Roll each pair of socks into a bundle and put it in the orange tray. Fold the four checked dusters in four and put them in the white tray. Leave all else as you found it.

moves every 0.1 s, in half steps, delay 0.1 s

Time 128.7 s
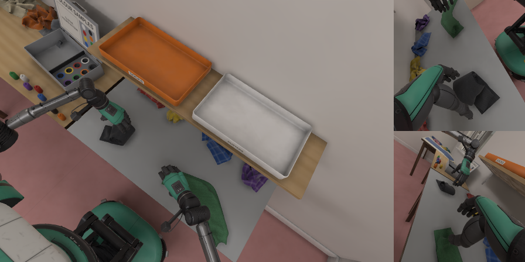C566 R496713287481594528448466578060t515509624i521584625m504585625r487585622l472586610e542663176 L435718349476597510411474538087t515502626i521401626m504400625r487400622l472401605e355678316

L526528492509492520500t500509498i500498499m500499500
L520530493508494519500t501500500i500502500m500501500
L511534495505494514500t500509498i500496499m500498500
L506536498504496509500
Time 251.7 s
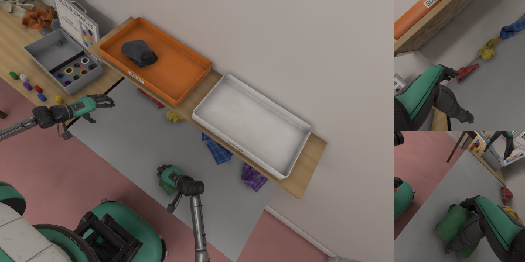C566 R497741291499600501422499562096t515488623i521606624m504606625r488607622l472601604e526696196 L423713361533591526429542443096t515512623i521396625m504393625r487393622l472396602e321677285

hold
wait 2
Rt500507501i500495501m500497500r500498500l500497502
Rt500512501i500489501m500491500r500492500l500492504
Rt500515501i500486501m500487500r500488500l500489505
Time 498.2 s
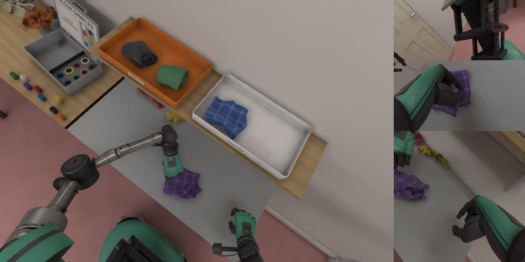C566 R559712252492599511525491597010t516530623i516566624m506543574r490541565l479539559e579649142 L497732299501600496481504598000t515456622i518448623m506455563r490457556l478458551e424688290

R502492499505502514500i499502501 L495474489496480498500t500501502i498498502
Rr500500501l500500501 Lt500500502i499499502l500502507
L502500499i500503501
R500500500i500501500 Lt501498499i501505499
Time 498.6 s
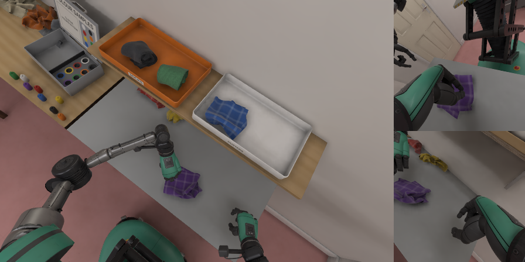C566 R559711252484598514526491596014t515526624i515567625m506543574r490540566l478539560e578650140 L496728297502600494469506595000t515459624i516445626m506457573r490460566l479461559e417689289

L498500501t501495498i501507497
L498502504500504500500t501501499i500499499
L500506510503508500500t500511500i499489500
L502508513503512500500t500517500i498484500
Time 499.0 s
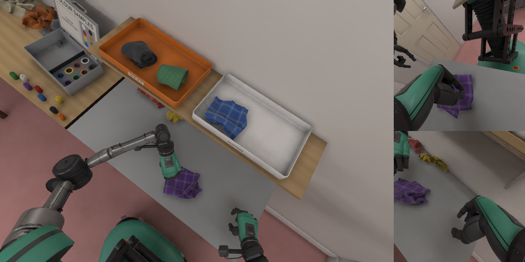C566 R559711252484598514526491596016t515525624i515568625m506543574r490540566l479539560e578650140 L496728298502600494471506596000t515459624i516446625m506457574r490460566l478461560e417689289

L502510513501514502500
L501510516503514500500
L501510516503514500500
L502512513503514500500i500499500
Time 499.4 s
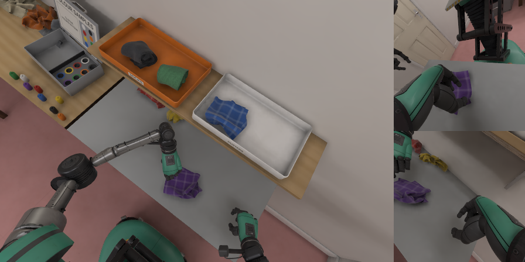C566 R559711252484598514526491596016t515525624i515568625m506543574r490540566l479539560e578650140 L497731301501600496481504598016t515475624i515431625m506457574r490460566l478461560e422688290

L504514512503514500500
L504516512503514500500
L504518512503514500500
L506518508501512502500
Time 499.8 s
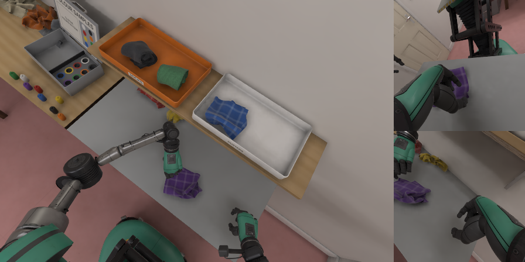C566 R559711252484598514526491596016t515525624i515568625m506543574r490540566l479539560e578650140 L497734304500600498491502600017t515476624i515431625m506457574r490460566l478461560e427687290

L505516504500508500500
hold
hold
hold
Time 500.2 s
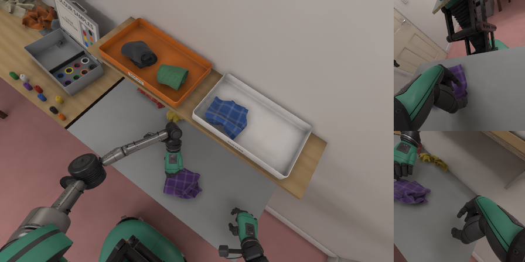C566 R559711252484598514526491596016t515525624i515568625m506543574r490540566l479539560e578650140 L498737305500600498496502600017t515476624i515431625m506457574r490460566l478461560e430686290

L500502500500502500500
L502506496
L504508495
L504510495
L500510497
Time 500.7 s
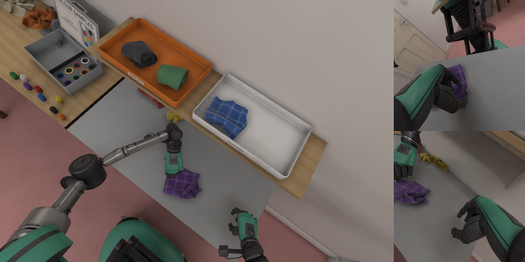C566 R559711252484598514526491596016t515525624i515568625m506543574r490540566l479539560e578650140 L498738304500600498497502600017t515476624i515431625m506457574r490460566l478461560e431687290

L499510498
L500510500
L502510499
L500500500
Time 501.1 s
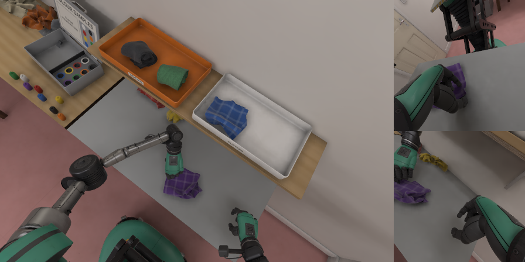C566 R559711252484598514526491596016t515525624i515568625m506543574r490540566l479539560e578650140 L499740304500600498497502600017t515476624i515431625m506457574r490460566l478461560e431687289

hold
Lt500500501
hold
hold
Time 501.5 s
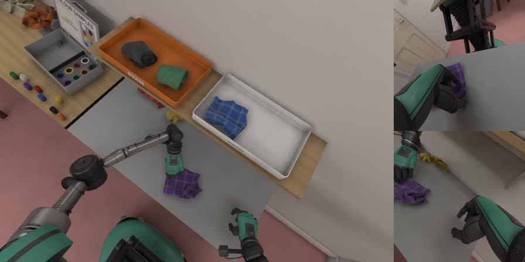C566 R559711252484598514526491596016t515525624i515568625m506543574r490540566l479539560e578650140 L499740304500600498497502600016t515475624i515431625m506457574r490460566l478461560e431687289

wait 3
L499502498t499501500
L499504498
hold
L500504500498500501500
hold
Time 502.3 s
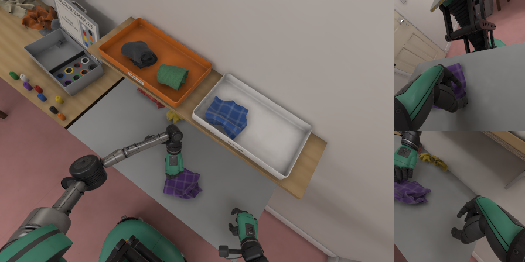C566 R559711252484598514526491596016t515525624i515568625m506543574r490540566l479539560e578650140 L499740304500600498497502600017t515476625i515431625m506457574r490460566l478461560e431687289

hold
Lt500496500i500503500
Lt500494500i500504500
Li500504500
Lt500493499i500505500
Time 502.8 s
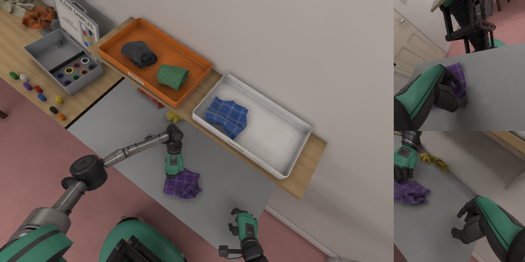C566 R559711252484598514526491596016t515525624i515568625m506543574r490540566l479539560e578650140 L499740304500600498497502600015t515475625i515433625m506457574r490460566l478461560e431687289

Lt500494499i500505500
Lt500494500i500505500
Li501505500
Lt500495500i501505500
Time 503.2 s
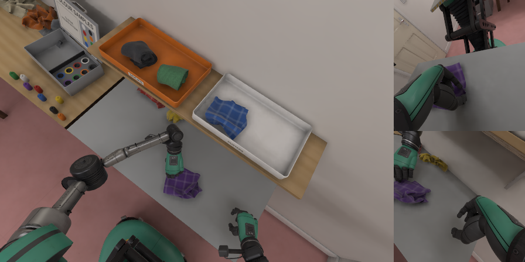C566 R559711252484598514526491596016t515525624i515568625m506543574r490540566l479539560e578650140 L499740304500600498497502600007t515469625i515438625m506457574r490460566l478461560e431687289

Lt500494499i501505500
Lt500493499i500505500
Li500505500
L499504498t500495500i501505500
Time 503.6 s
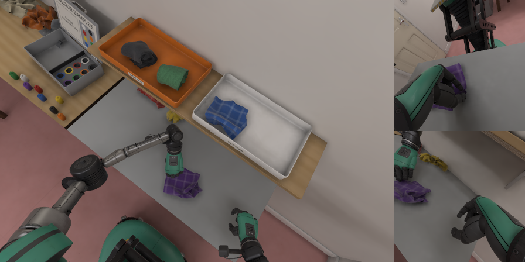C566 R559711252484598514526491596016t515525624i515568625m506543574r490540566l479539560e578650140 L499740304500600498497502600000t515464624i516444626m506457574r490460566l478461560e431687289

Lt500496500i501506499
L500506500t500495500i501506498
L500506500t500493499i500503499
Lt501490497i502511497r500500499l500500499
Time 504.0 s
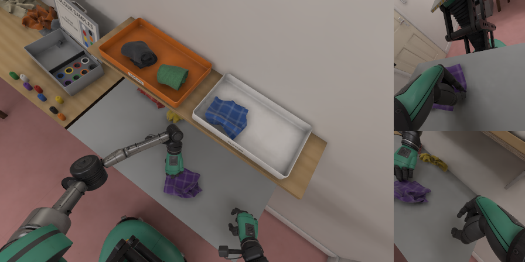C566 R559711252484598514526491596016t515525624i515568625m506543574r490540566l479539560e578650140 L499740304500600497497503600000t515462625i516446626m506457574r490460566l478461560e431687289

L500504500t502480492i504522492m500500497r500500497l501500498
Lt503471486i506531485l501500497
Lt503469485i506532484m500500497r500500497
Lm500500497r500500497l501500497
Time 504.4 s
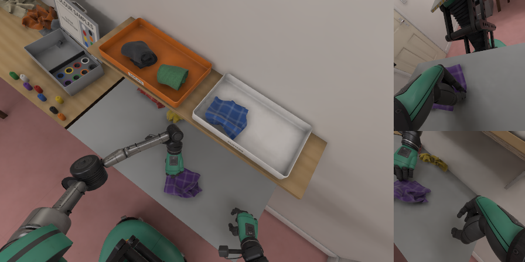C566 R559711252484598514526491596016t515525624i515568625m506543574r490540566l479539560e578650140 L499740304500600498497502600000t515462625i516448626m506457571r490460564l479461557e431687289

Li506530484m500500497r500500497
Lm500500497r500500497l501499498
L499506498m500500497r500500497l500500498
Lm500500497l500500498
L499504498m500500497r500499498l500500498
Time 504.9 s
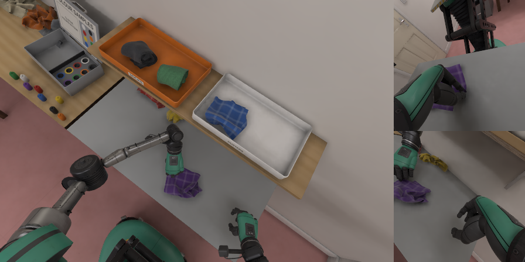C566 R559711252484598514526491596016t515525624i515568625m506543574r490540566l479539560e578650140 L499740304500600498497502600000t515462625i517448626m506457567r491460560l479461554e431687289

hold
Lm500499498r499499498l500499499
Lr499499499
Ll500499499
Lm500499499r500498499l500499499
L499506498
Ll500499499
Ll500499500
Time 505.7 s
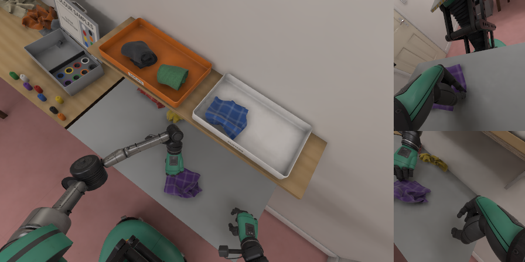C566 R559711252484598514526491596016t515525624i515568625m506543574r490540566l479539560e578650140 L499740304500600498497502600000t515462625i517448626m506455563r490458556l478459551e431687289

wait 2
R500498500501500504500 L495490493497492500500
R503496500501500509500 L493474486497482500500
R502494499504498512500 L491458480497474500500
R500494497503498515500 L490450475496470498500
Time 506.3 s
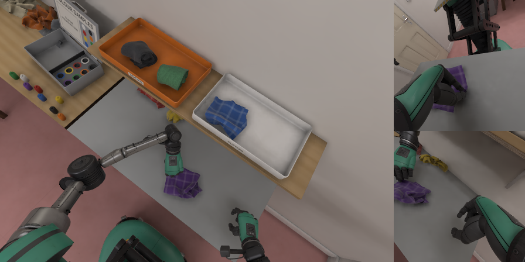C566 R559711252481597514526491596016t515525624i515568625m506543574r490540566l479539560e578650139 L498737303500600497491503600000t515462625i517447626m506455563r490457556l478458551e428688289

R500492497503500515500 L490450475496466498500
R502490499504500517500 L494454477494466499500
R500490500504500517500 L494456477494466499500
R502492499504500517500 L492454479496466498500
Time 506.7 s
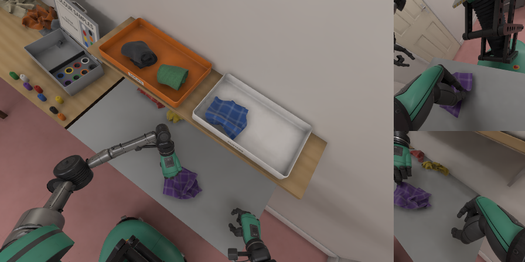C566 R559709252470594517527491596016t515525624i515568625m506543574r490540566l479539560e577650137 L496727297502600494467506594000t515462625i517447626m506455563r490457556l478458551e417690289

R500490497504500517500 L495450482496470498500
R500490497504500517500 L497446485494474499500
R500490500504502517500 L498440490496478498500
R500492500505502518500 L500436490495482496500
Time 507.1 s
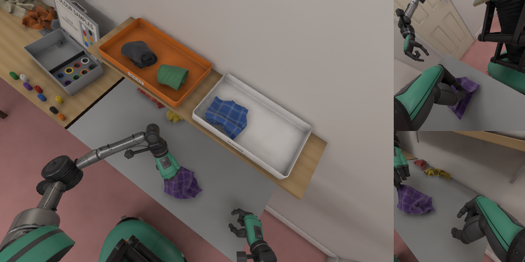C566 R558707252459589520528492596016t515525624i515568625m506543574r490540566l479539560e576650136 L495716293505600492447509584000t515462625i517447626m506455563r490457556l478458551e409689288

R500492497507502517500 L500432493495484496500e487480509
R500492497507502517500 L500430493495486496500
R500492497504502517500 L500430493496486498500
R500492497504502517500 L501432492496484498500
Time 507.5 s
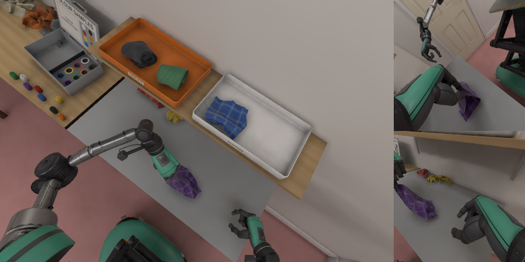C566 R558705252448582525531491595016t515525624i515568625m506543574r490540566l479539560e575651134 L496701291509599490437513576000t515462625i517447626m506455563r490457556l478458551e406685290

R500490500505502518500 L501432494495484496500
R500490500505504518500 L501432494495484496500
R500492497505504514500 L501432494498488497500
R500492497504504512500 L502430496498494497500
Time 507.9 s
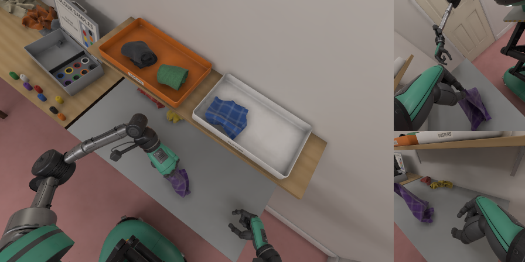C566 R558702252438573529534492594016t515525624i515568625m506543574r490540566l479539560e575651133 L496686290513598488428517568000t515462625i517448626m506455563r490457556l478458551e405682292

R500494497504504512500 L503430498498496497500
R500494500505504511500 L503432498498496497500
R500492500505504511500 L503432498
R499492498504504512500 L503430498497498500500
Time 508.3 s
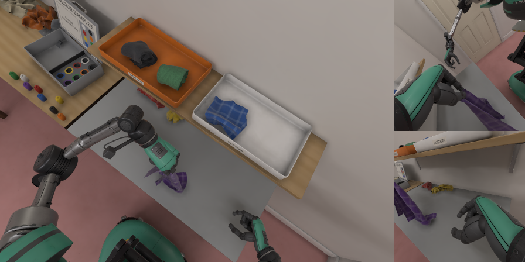C566 R558701251433566533537491592016t515525624i515568625m506543574r490540566l479539560e574652131 L497671289516598487426520564000t515462625i517448626m506455563r490457556l478458551e408677295

R500494497504504512500 L503430498496496498500
R500492497504504512500 L503430498498496497500
R499492498502504510500 L503430498498496497500
R499494498504504509500 L503432498
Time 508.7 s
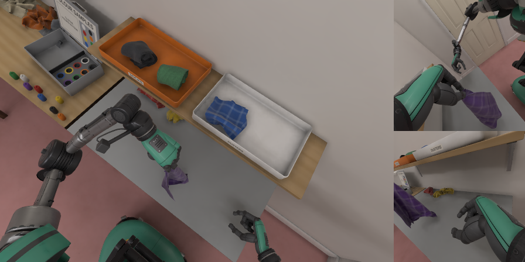C566 R558699251429559537541492591016t515525624i515568625m506543574r490540566l479539560e574652130 L497656288517597486425522562000t515462625i517448626m506455563r490457556l478458551e414671298

R499494498504504509500 L500444497499498498500
R500494500503502508500 L500456497499498498500
L502476499499498498500
hold
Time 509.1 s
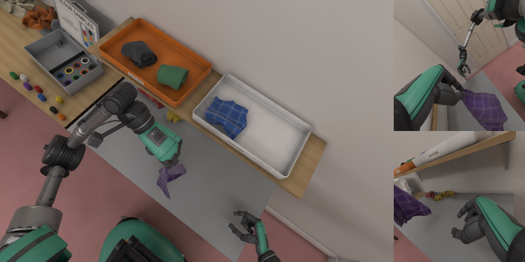C566 R557697251426554540544493590016t515525624i515568625m506543574r490540566l479539560e573652129 L498644288519597485424524560000t515462625i517448626m506455563r490457556l478458551e419665299

hold
hold
hold
hold
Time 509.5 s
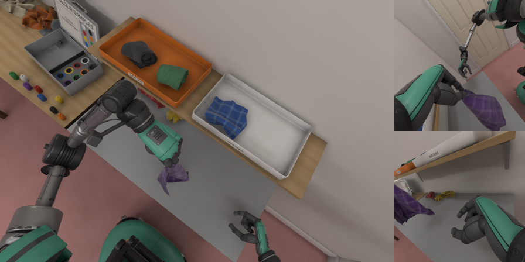C566 R557697251426553540544493590016t515525624i515568625m506543574r490540566l479539560e573652129 L498643288520597485424525560000t515462625i517448626m506455563r490457556l478458551e419664299

hold
hold
hold
hold
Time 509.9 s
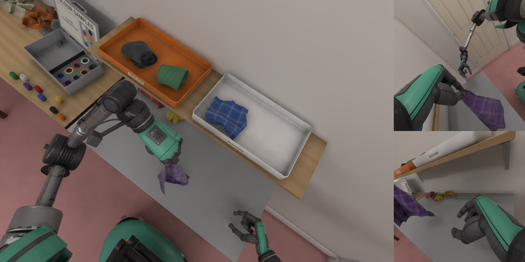C566 R557697251426553540544493590016t515525624i515568625m506543574r490540566l479539560e573652129 L498643288520597485424525560000t515462625i517448626m506455563r490457556l478458551e419664299

hold
hold
hold
hold
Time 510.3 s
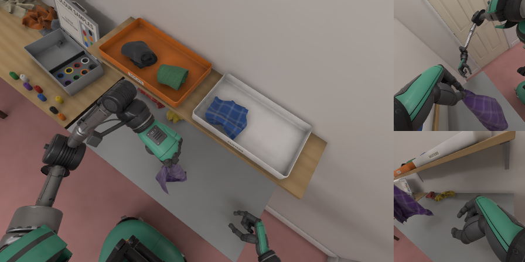C566 R557697251426553540544493590016t515525624i515568625m506543574r490540566l479539560e573652129 L498643288520597485424525560000t515462625i517448626m506455563r490457556l478458551e419664299

hold
hold
hold
hold
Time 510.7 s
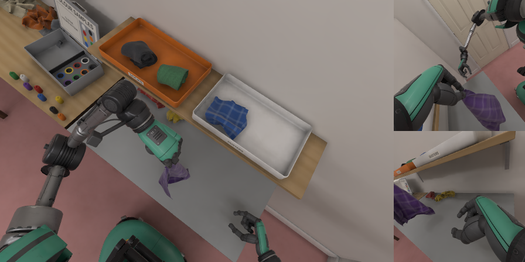C566 R557697251426553540544493590016t515525624i515568625m506543574r490540566l479539560e573652129 L498643288520597485424525560000t515462625i517448626m506455563r490457556l478458551e419664299

hold
hold
hold
hold
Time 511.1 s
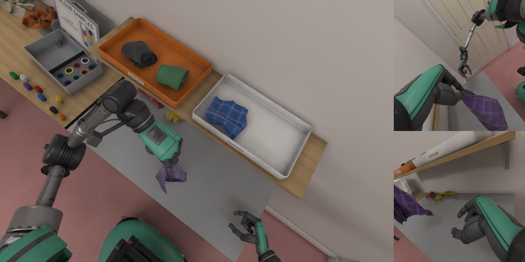C566 R557697251426553540544493590016t515525624i515568625m506543574r490540566l479539560e573652129 L498643288520597485424525560000t515462625i517448626m506455563r490457556l478458551e419664299

hold
hold
hold
hold
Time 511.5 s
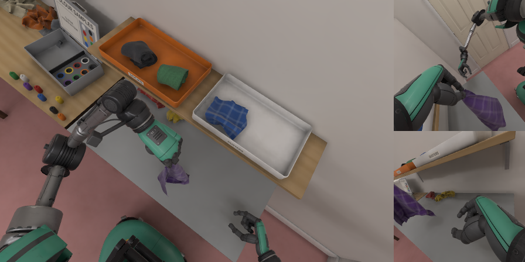C566 R557697251426553540544493590016t515525624i515568625m506543574r490540566l479539560e573652129 L498643288520597485424525560000t515462625i517448626m506455563r490457556l478458551e419664299

hold
hold
hold
hold
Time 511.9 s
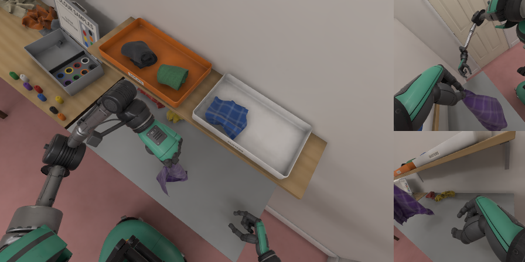C566 R557697251426553540544493590016t515525624i515568625m506543574r490540566l479539560e573652129 L498643288520597485424525560000t515462625i517448626m506455563r490457556l478458551e419664299

hold
hold
hold
hold
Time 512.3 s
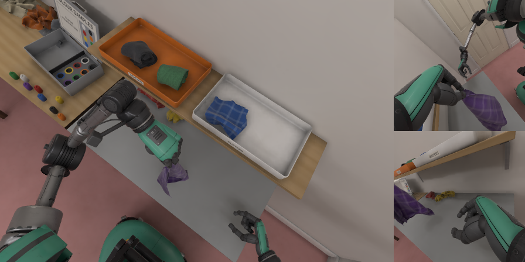C566 R557697251426553540544493590016t515525624i515568625m506543574r490540566l479539560e573652129 L498643288520597485424525560000t515462625i517448626m506455563r490457556l478458551e419664299

hold
hold
hold
hold
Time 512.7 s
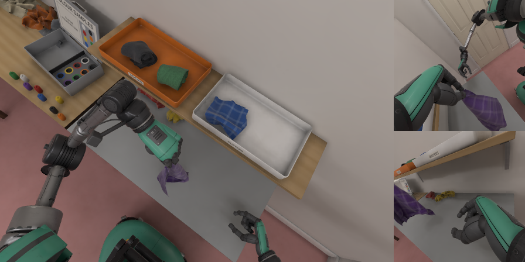C566 R557697251426553540544493590016t515525624i515568625m506543574r490540566l479539560e573652129 L498643288520597485424525560000t515462625i517448626m506455563r490457556l478458551e419664299

hold
hold
hold
hold
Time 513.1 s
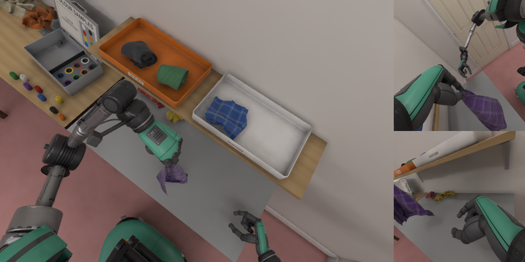C566 R557697251426553540544493590016t515525624i515568625m506543574r490540566l479539560e573652129 L498643288520597485424525560000t515462625i517448626m506455563r490457556l478458551e419664299

hold
hold
hold
hold
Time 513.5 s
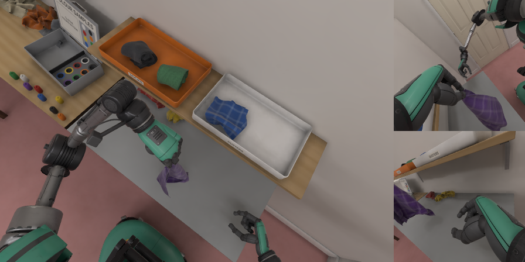C566 R557697251426553540544493590016t515525624i515568625m506543574r490540566l479539560e573652129 L498643288520597485424525560000t515462625i517448626m506455563r490457556l478458551e419664299

hold
hold
hold
hold
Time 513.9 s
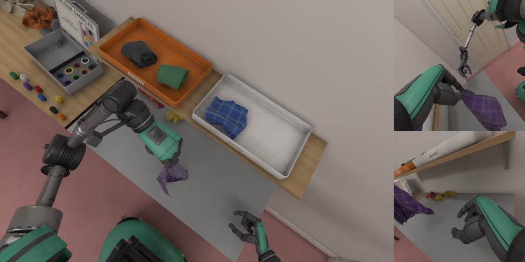C566 R557697251426553540544493590016t515525624i515568625m506543574r490540566l479539560e573652129 L498643288520597485424525560000t515462625i517448626m506455563r490457556l478458551e419664299

hold
hold
hold
hold
